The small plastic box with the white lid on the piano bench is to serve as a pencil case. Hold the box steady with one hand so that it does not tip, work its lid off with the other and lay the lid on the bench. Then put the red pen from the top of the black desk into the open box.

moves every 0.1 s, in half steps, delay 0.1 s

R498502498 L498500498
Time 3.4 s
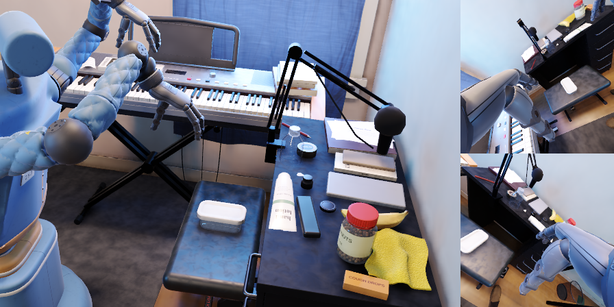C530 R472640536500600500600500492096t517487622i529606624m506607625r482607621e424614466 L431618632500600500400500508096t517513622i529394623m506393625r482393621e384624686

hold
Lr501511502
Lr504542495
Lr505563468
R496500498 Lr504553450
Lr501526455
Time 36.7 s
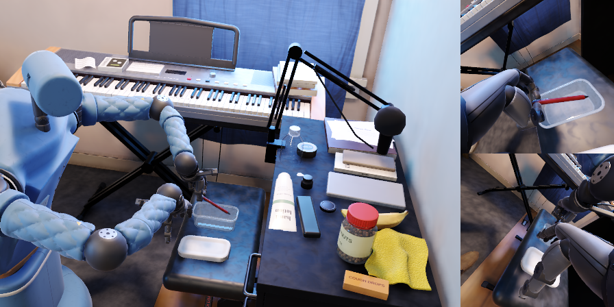C530 R469736553500600500517500599096t517482619i529608623m506612622r481612618e440677458 L488741601516599493496494400000t518466607i525443610m506456566r487458559e446679646

hold
hold
L500502500
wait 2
L500502498
L500514500500500502500
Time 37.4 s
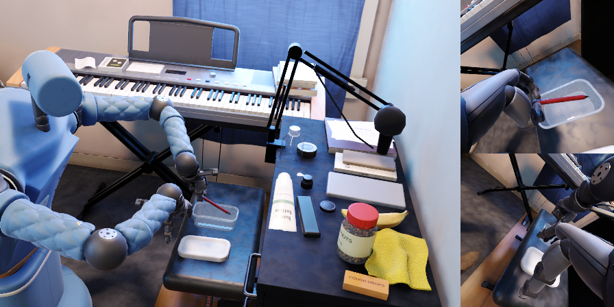C530 R469736553500600500517500599096t517482619i529608623m506612622r481612618e440677458 L488742601516599493496494400000t518466607i525443610m506456566r487458559e446679646

L502530502500500506500
L504540502502500506500
Ri500503498 L504542500502500506500
L502538500
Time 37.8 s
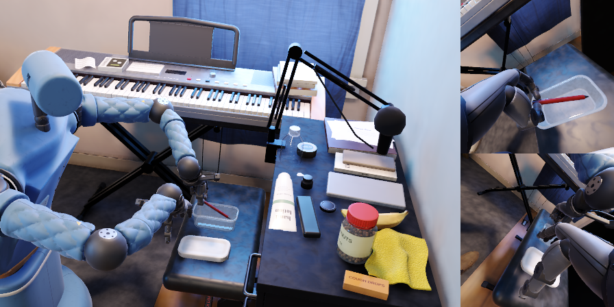C530 R469736553500600500517500599096t517482619i529608622m506612622r481612618e440677458 L489747601512599494496494400000t518466607i525443610m506456566r487458559e446682645

L502528500
L500524500500500500500
L498520500t500498499i500503498m500500501
L498512500t500499500i500501500m500500501
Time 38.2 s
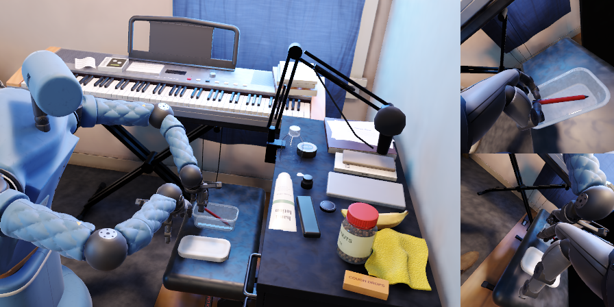C530 R469736553500600500517500599096t517482619i529607623m506612622r481612618e440677458 L490754601510599494496495400000t518466607i525443610m506456566r487458559e447685643

L498504500t500501500i500499500m500500499
Lt500502500i500498500m500500499
Lt500503500i500497500
Lt500504500i501495500m500500502r500500502
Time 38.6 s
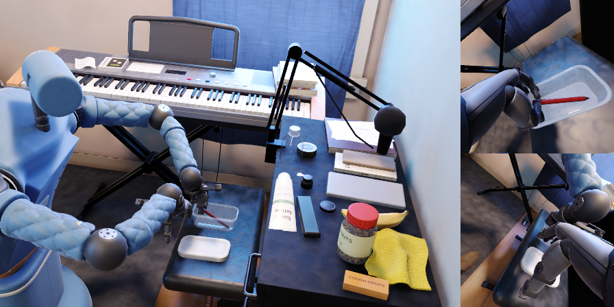C530 R469736553500600500517500599096t517482619i529607623m506612622r481612618e440677458 L490756601510599494496495400001t518467607i525443610m506456566r487458559e446686643

Lt499501500i500496499m500500505r500501504
Lm500500506r500501505
hold
hold
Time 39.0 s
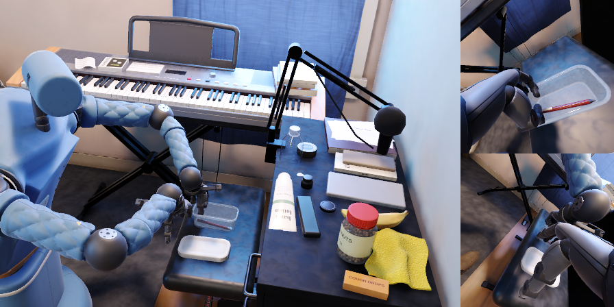C530 R469736553500600500517500599096t517482619i529607623m506612622r481612618e440677458 L490756601510599494496495400006t518470607i525438609m506456570r487459563e446686643

hold
Lm500500502r500500501
L498498500
L498484500m500500502r500500502e504484498
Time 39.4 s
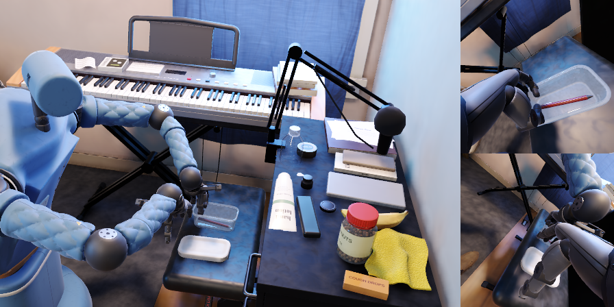C530 R469736553500600500517500599096t517482619i529607623m506612622r481612618e440677458 L490756601510599494496495400006t517469607i525438609m506456573r487459565e446686643

L498464500i500501500m500500502
L496440500
L490424502t500504501i500497500e500460510
L474416504t500509501i501491500e500434514
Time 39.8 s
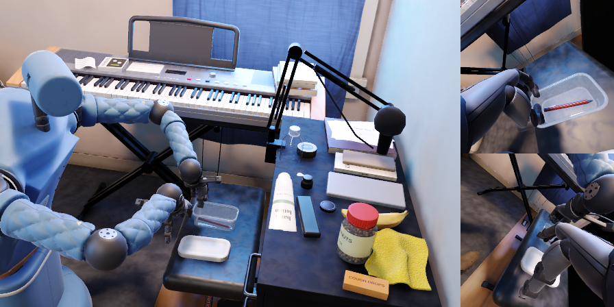C530 R469736553500600500517500599096t517482619i529607623m506612622r481612618e440677458 L489746602510599494496495400005t517469607i525438609m506456575r487459566e447682644

L456418506t500514501i501485500e496416518
L446430510t500517505i502483505e490418520
L446442510t499518512i501482513e488428516
L456460506t500518514i501485514e490444508
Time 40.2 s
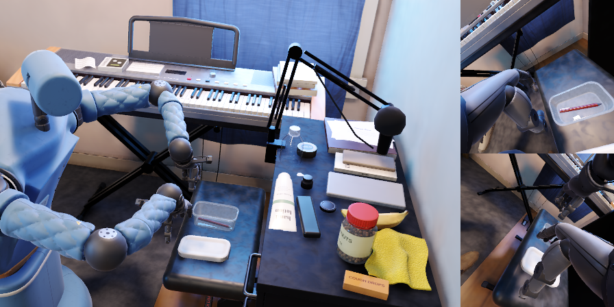C530 R469736553500600500517500599096t517482619i529607623m506612622r481612618e440677458 L480729603511599494496494400030t517485611i527422612m506456575r487459567e445666649

L472476504t500519510i501484510e494462500
L486490502t500518503i501483503e498478496
Lt500513500i501487500
hold
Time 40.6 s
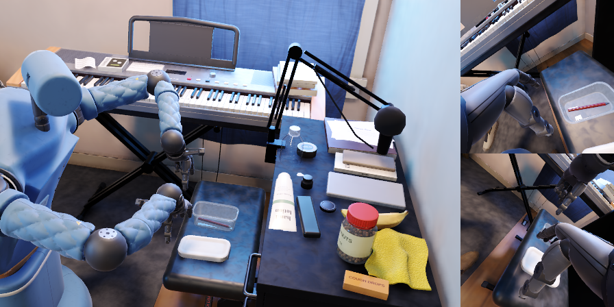C530 R469736553500600500517500599096t517482619i529608623m506612622r481612618e440677458 L475724604511599494496495400064t517508623i529398625m506456575r487459567e443657650

hold
hold
Lt500501500
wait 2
L498500500
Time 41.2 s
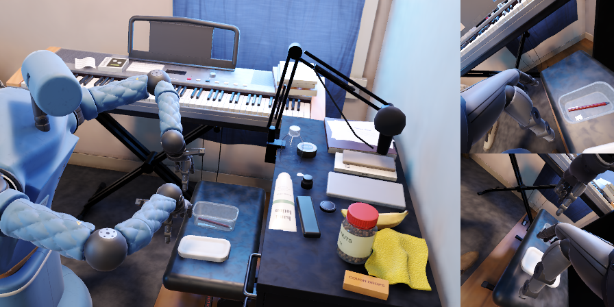C530 R469736553500600500517500599096t517482619i529608623m506612622r481612618e440677458 L475724604510599494496495400071t517513622i529395624m506456575r487459567e443657650

hold
hold
hold
hold
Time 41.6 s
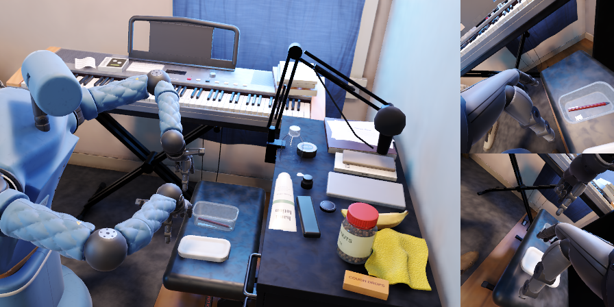C530 R469736553500600500517500599096t517482619i529608623m506612622r481612618e440677458 L475724604510599494496495400071t517513622i529395624m506456575r487459567e443657650

hold
hold
